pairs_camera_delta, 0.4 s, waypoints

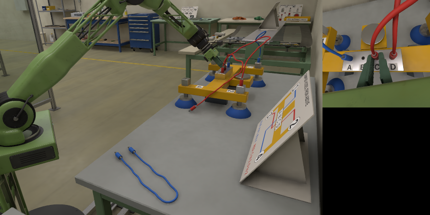R 357 -219 1397, 68 73 8, -32 40 -86, 14. Base. Camera 533, -4 -91 -40

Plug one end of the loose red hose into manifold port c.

position x=+1 y=+12 z=+5 rotation rx=-0.4 ry=-0.3 rz=+0.7 grip=-14 | base forward=+0 left=+0 turn_left=+0.0
